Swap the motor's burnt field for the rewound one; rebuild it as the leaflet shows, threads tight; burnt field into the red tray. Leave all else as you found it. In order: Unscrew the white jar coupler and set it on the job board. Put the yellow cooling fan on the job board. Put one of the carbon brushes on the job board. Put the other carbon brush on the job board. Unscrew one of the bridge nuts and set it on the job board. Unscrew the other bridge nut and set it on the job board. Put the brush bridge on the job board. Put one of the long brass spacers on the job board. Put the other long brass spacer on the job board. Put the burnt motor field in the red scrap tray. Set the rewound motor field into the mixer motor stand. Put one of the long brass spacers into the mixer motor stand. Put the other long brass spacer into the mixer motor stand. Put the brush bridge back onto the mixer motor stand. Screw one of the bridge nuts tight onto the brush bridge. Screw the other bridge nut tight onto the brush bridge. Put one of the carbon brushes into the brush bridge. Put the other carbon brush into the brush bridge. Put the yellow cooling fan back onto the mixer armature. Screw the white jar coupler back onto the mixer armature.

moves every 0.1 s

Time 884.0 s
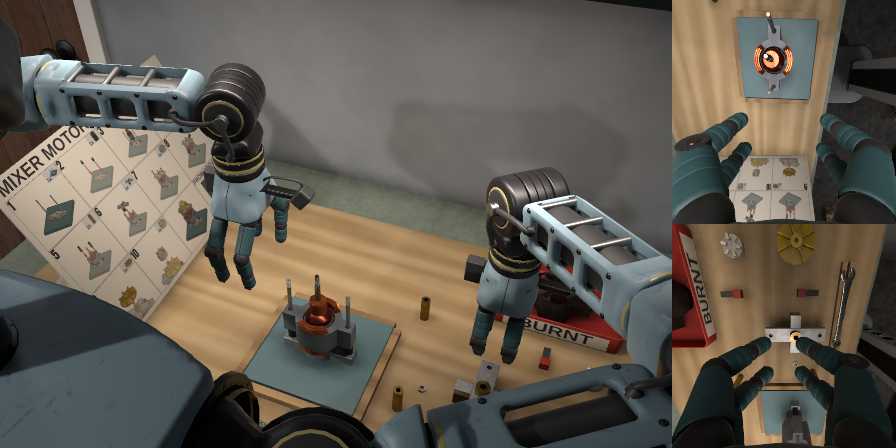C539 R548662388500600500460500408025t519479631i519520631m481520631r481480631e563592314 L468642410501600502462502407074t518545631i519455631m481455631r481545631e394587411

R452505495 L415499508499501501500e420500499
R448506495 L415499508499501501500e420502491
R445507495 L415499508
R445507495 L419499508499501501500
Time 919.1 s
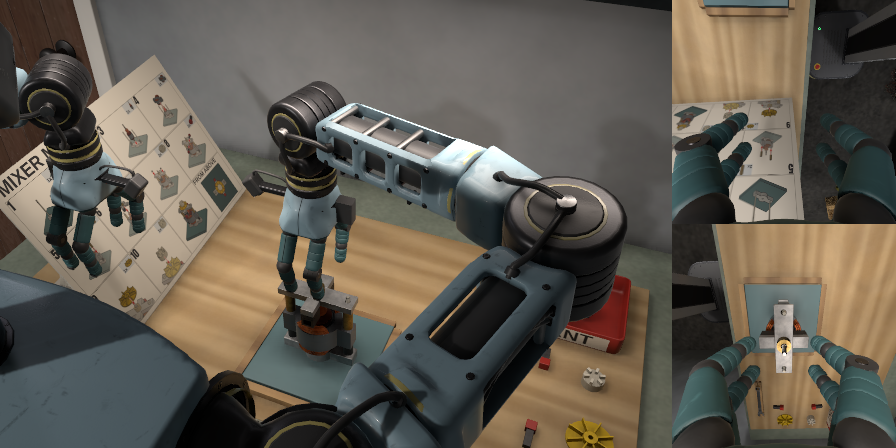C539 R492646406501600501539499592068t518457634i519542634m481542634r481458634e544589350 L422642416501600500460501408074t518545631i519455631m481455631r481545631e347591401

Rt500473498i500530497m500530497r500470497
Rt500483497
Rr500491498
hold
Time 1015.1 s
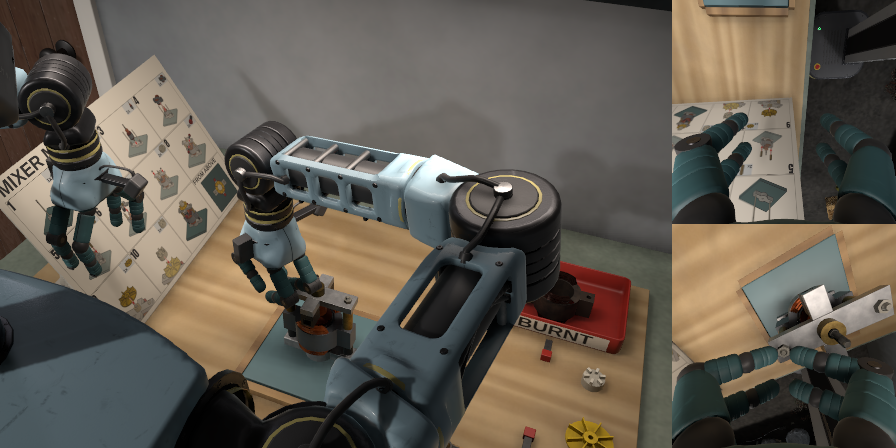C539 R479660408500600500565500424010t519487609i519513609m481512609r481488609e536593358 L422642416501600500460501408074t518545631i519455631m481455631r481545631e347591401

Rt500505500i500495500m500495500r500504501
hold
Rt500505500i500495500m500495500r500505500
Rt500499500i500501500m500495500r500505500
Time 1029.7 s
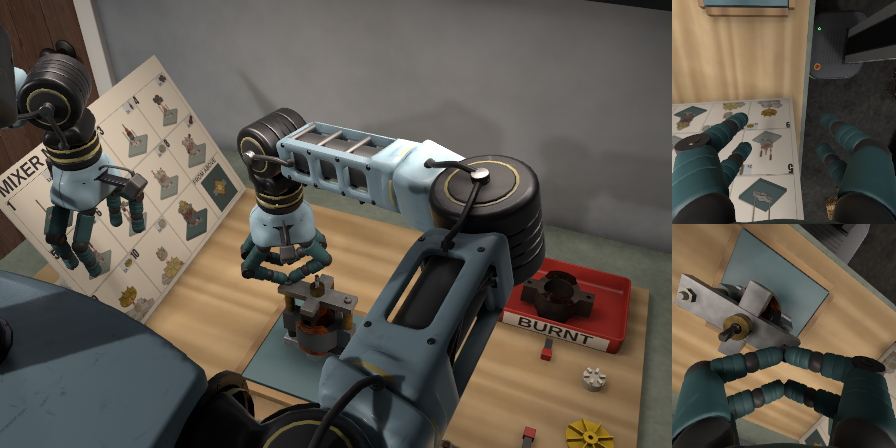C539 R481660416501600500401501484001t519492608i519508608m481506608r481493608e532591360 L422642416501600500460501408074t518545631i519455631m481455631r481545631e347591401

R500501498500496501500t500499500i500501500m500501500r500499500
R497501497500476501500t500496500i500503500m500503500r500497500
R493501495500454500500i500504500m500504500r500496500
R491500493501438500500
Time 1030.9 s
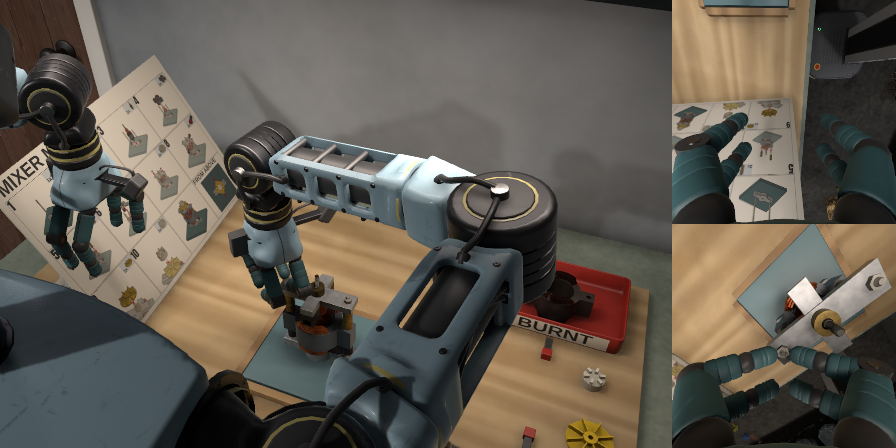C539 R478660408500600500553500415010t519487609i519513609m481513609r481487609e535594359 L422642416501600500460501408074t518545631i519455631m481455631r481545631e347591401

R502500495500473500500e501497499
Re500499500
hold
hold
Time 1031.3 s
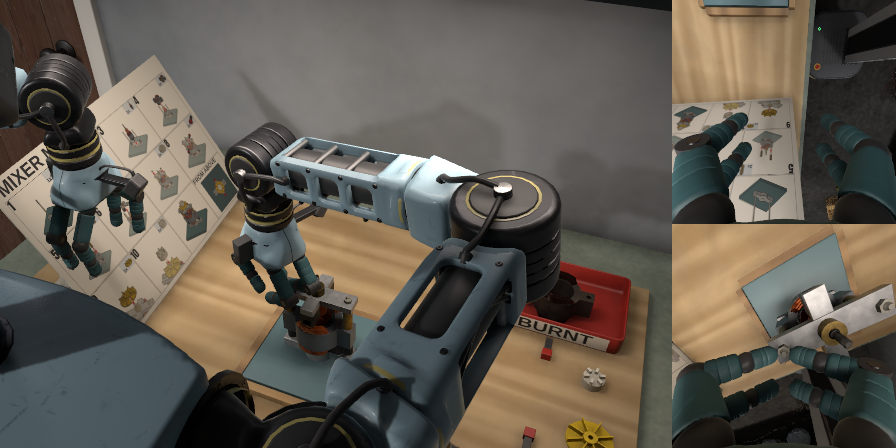C539 R479660408500600500565500424010t519487609i519513609m481513609r481487609e536593358 L422642416501600500460501408074t518545631i519455631m481455631r481545631e347591401

hold
Rt500505500i500495500m500495500r500505500
hold
Rt500505500i500495500m500495500
Rt500499500i500501500m500495500r500505500
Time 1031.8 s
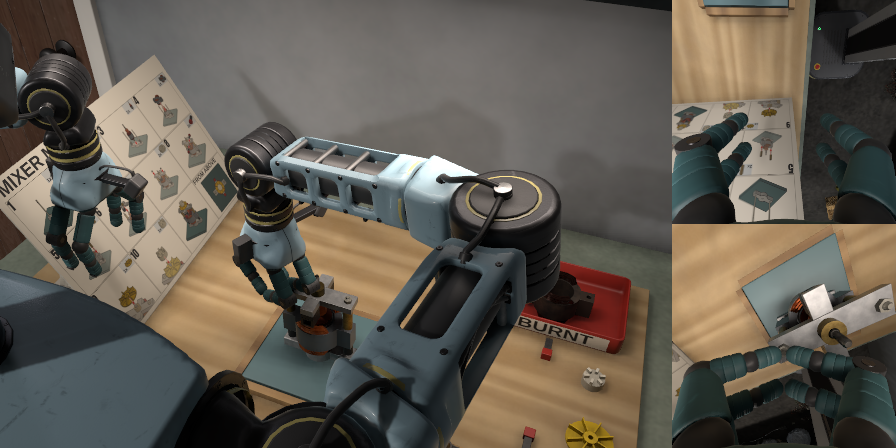C539 R479660408500600500565500424003t519490610i519510610m481508609r481492609e536593358 L422642416501600500460501408074t518545631i519455631m481455631r481545631e347591401

R501500499t500501499i500499499m500499500r500501500
Rt500503497i500495496m500497497r500503497
R500500501500513500500r500502497
R498500504500535500500
R497500507500555500500t500502500i500497499
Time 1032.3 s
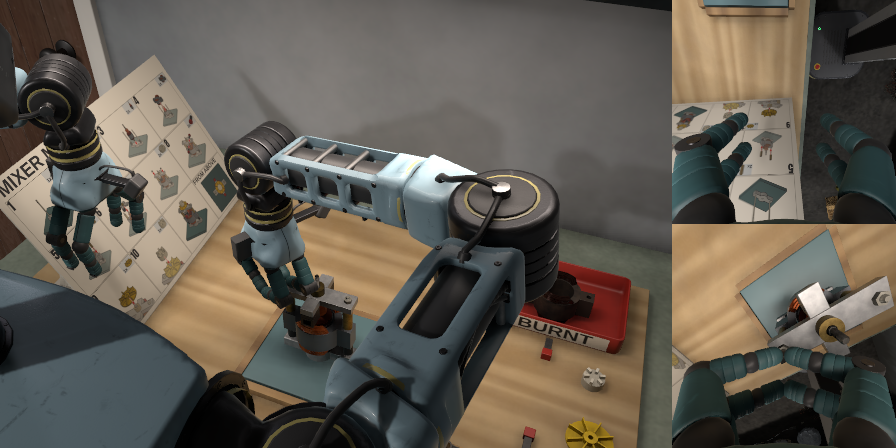C539 R478660409500600500553500415001t519491608i519508608m481506608r481493607e535593358 L422642415501600500460501408074t518545631i519455631m481455631r481545631e347591401

R498501509500567501500r500503498
R500501510500571501500t500503499i500496498m500497498
R502501510500572500500t500503498i500495497m500496497r500504497
R504501510500573500500e494495503
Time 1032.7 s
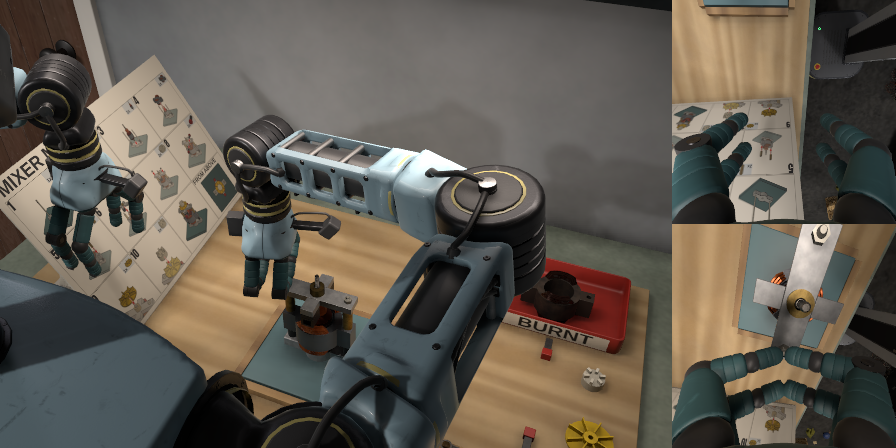C539 R478660412500600500477500403001t519492608i519508608m481506608r481494607e533593360 L422642416501600500460501408074t518545631i519455631m481455631r481545631e347591401

R507501509500573500500t500504498i500493496m500495497r500505497
R508501507501573500500
R510501505501572500500t500505497i500492495m500494496r500506496
R509501503501560500500
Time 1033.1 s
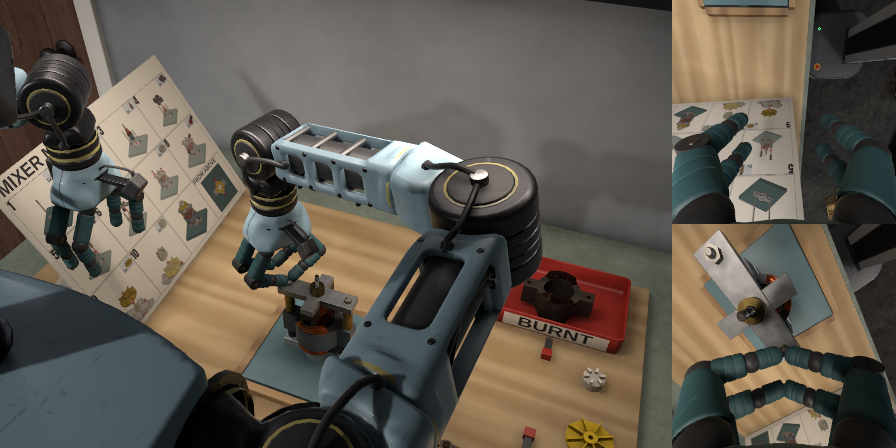C539 R480660415500600500412500453001t519492608i519508608m481506607r481494607e532591360 L422642416501600500460501408074t518545631i519455631m481455631r481545631e347591401

R506501501500537500500t500506496i500491494m500493495r500507495
R503501500500517501500
Rt500507495i500490493m500492494r500508494
hold
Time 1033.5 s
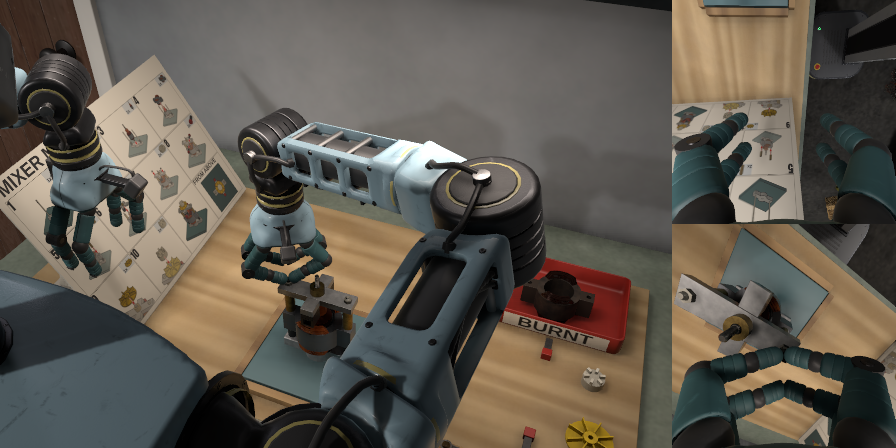C539 R481660416500600500401500484000t519492608i519508608m481505607r481494607e532591360 L422642415501600500460501408074t518545631i519455631m481455631r481545631e347591401

hold
R500500499t500505497i500492495m500494496r500506496
R500500499501495500500t500502499i500497499m500498499r500502499
R497500497501476500500t500499500i500501500m500501500r500499500
R494500496500454500500t500496500i500503500m500503500r500497500
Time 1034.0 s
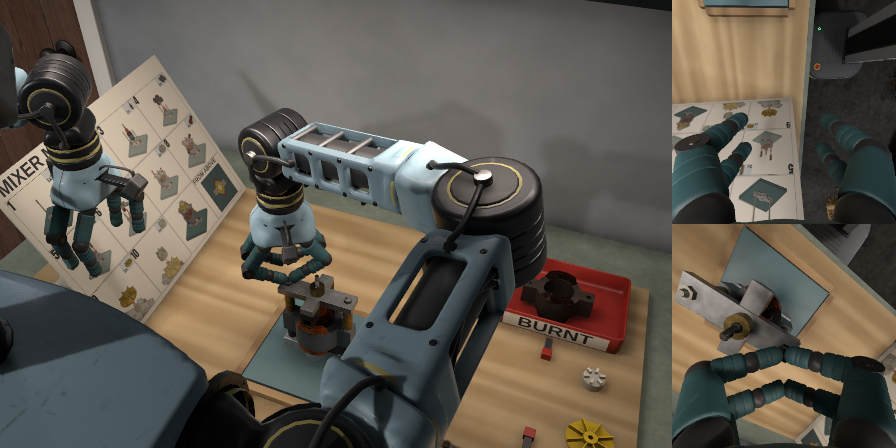C539 R481660416500600500403500477001t519492608i519508608m481506608r481494608e533591360 L422642416501600500460501408074t518545631i519455631m481455631r481545631e347591401

R492500493500438500500i500504500m500504499r500496499
R492499492500430500500
R493499490501428500500i500503500
R495499488500428500500i500501500m500503500r500498500
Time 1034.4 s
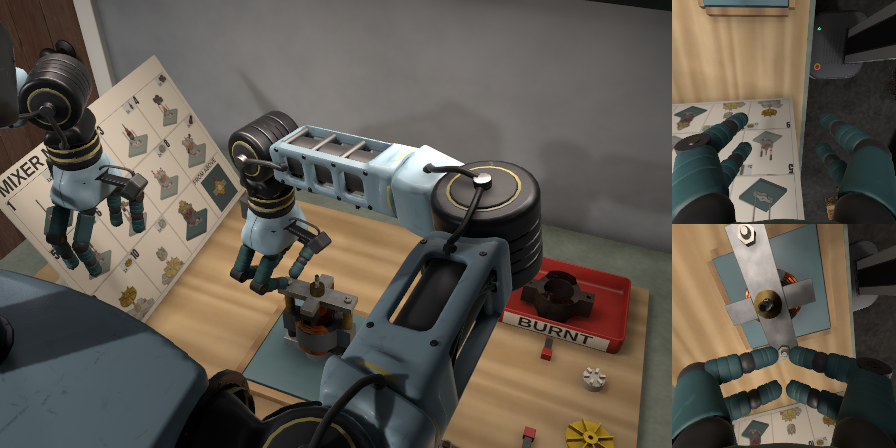C539 R478660414500600500446500416008t519488608i519512608m481510607r481490607e532593360 L422642416501600500460501408074t518545631i519455631m481455631r481545631e347591401

R497500487500428500500m500503501r500498501
R500500487500428500500t500499501i500500501r500498502
R503500488500428500500r500498502e506500496
R504499488500431500500m500501501
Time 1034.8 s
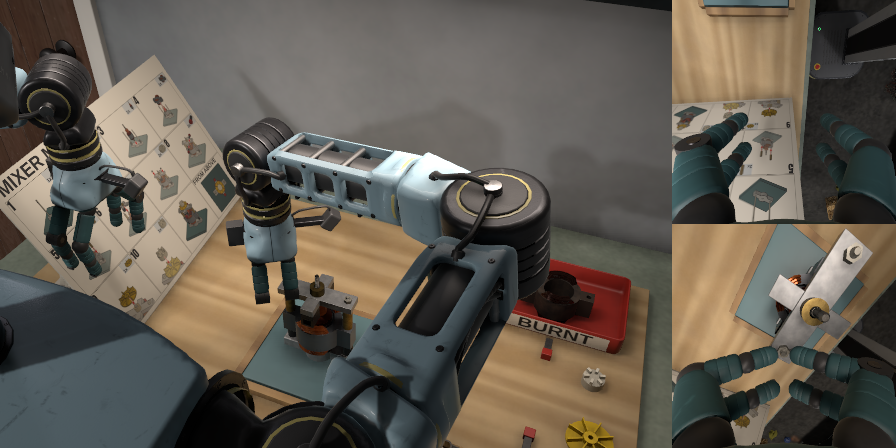C539 R478660410500600500526500403010t519487609i519513609m481512608r481488608e534594359 L422642416501600500460501408074t518545631i519455631m481455631r481545631e347591401

R503499491500451500500
R502499495500473500500
hold
hold
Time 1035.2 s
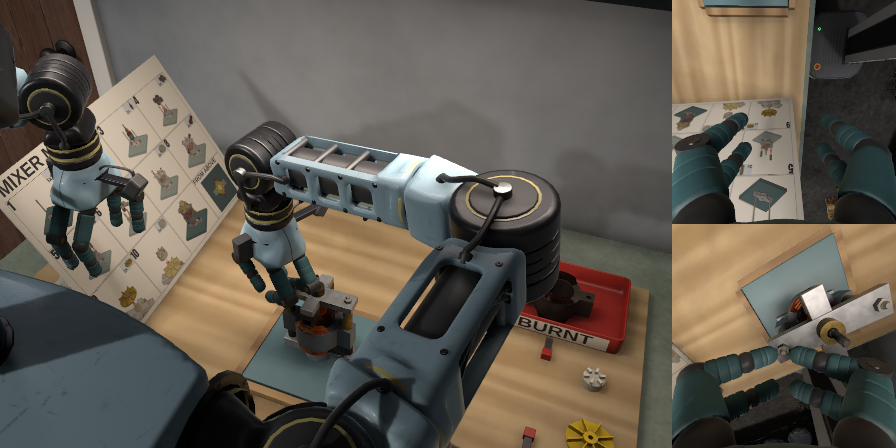C539 R479660408500600500565500424010t519487609i519513609m481513609r481487609e536593358 L422642416501600500460501408074t518545631i519455631m481455631r481545631e347591401

hold
hold
Rt500505500i500495500m500495500r500505500
hold
Rt500505500i500495500r500505500
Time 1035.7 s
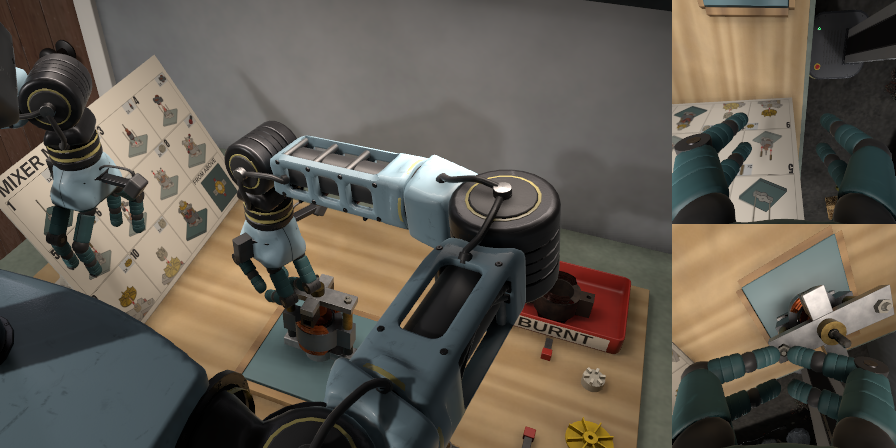C539 R479660408500600500565500424004t519490609i519510609m481510609r481490609e536593358 L422642416501600500460501408074t518545631i519455631m481455631r481545631e347591401

Rt500500499i500500499m500495500r500505500
Rt500501499i500499499m500497500r500502500
Rt500503498i500495497m500496497r500504497
R500500501500514501500r500503497
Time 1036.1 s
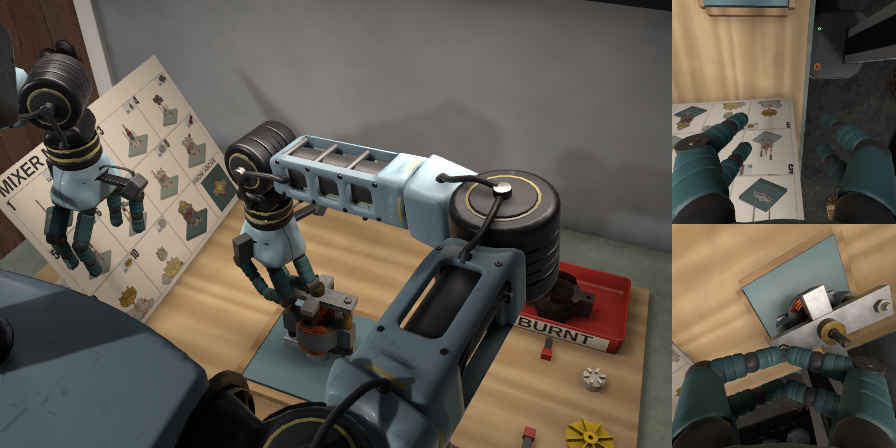C539 R479660408500600500565500424001t519492608i519509609m481507609r481493609e536593358 L422642416501600500460501408074t518545631i519455631m481455631r481545631e347591401

R498500504500537501500
R497501507500559500500t500504498i500495497r500503497
R498501510500570500500i500494496m500497497r500504497
R500501511500575500500t500505497m500496497
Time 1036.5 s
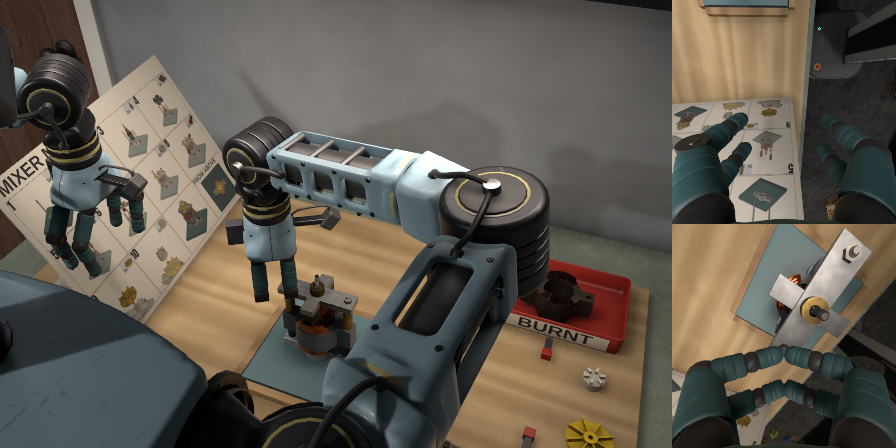C539 R478659411500600500505500400001t519492609i519508609m481506607r481494608e534593359 L422642416501600500460501408074t518545631i519455631m481455631r481545631e347591401

R503501511500576500500i500493495r500505497
R505501510500577500500m500495496r500505496e495497503
R508501508500577500500t500506496i500491494m500494496r500506496e497494501
R510501506501577500500e499494500
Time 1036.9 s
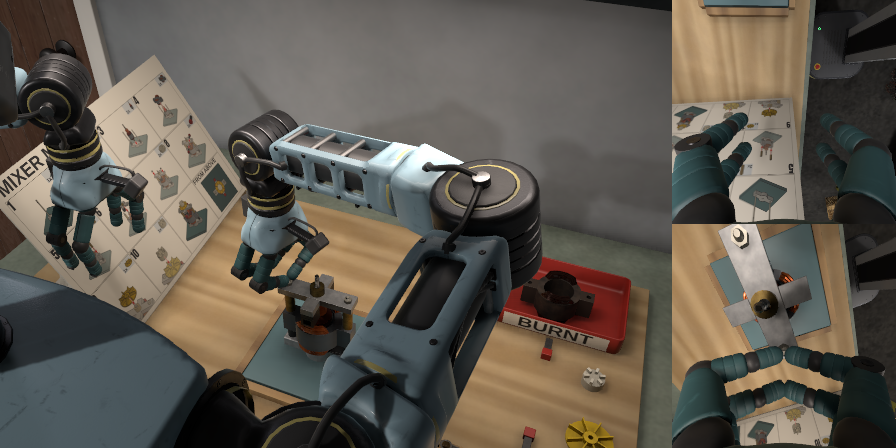C539 R479660415500600500425500434001t519492609i519508609m481506607r481494607e532592360 L422642416501600500460501408074t518545631i519455631m481455631r481545631e347591401

R511501504501577500500i500490493m500493495r500507495
R510501502501564500500
R507501500500540500500t500507495i500489492r500508494
Rt500508494m500492494
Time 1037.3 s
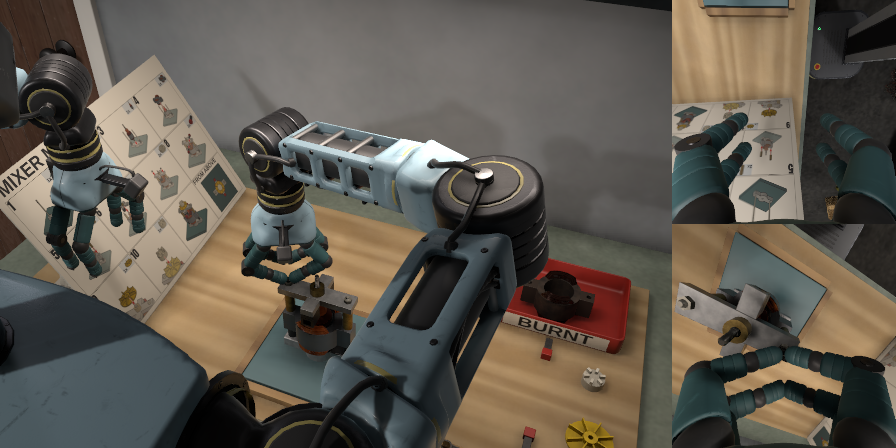C539 R482659416500600500400500493002t519491609i519509609m481506607r481495607e533591360 L422642415501600500460501408074t518545631i519455631m481455631r481545631e347591401

Ri500488490r500508493
Rt500509493i500487490m500491493r500509493
hold
Rt500507495i500489492m500493494r500507494
Rt500503498i500496497m500497498r500503498
Rt500499500i500501500m500501500r500499500
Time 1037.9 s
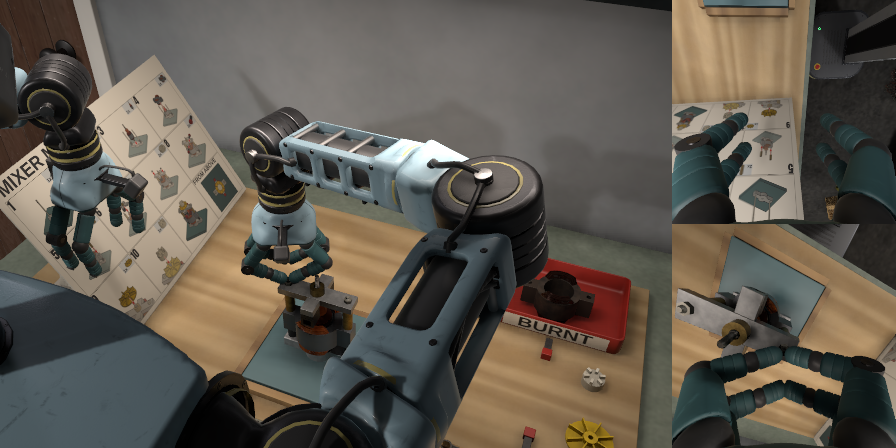C539 R482659416500600500400500496002t519491609i519509609m481506607r481495607e533591360 L422642416501600500460501408074t518545631i519455631m481455631r481545631e347591401

Rt500496500i500504500m500503500r500497500
Rt500494500i500506500m500505500r500495500
hold
Rt500498500i500503500m500504500r500496500
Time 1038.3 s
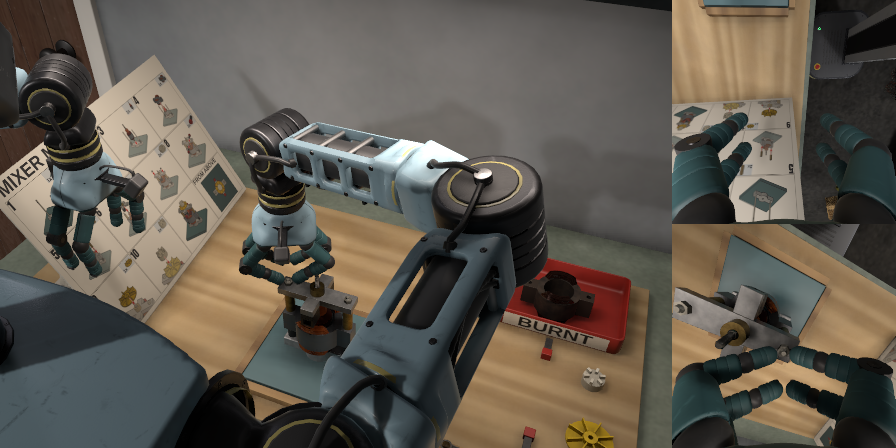C539 R482660416500600500400500496010t519487609i519513609m481509607r481491608e533591360 L422642416501600500460500408074t518545631i519455631m481455631r481545631e347591401

Rm500503501r500496501
Rm500503501
hold
hold
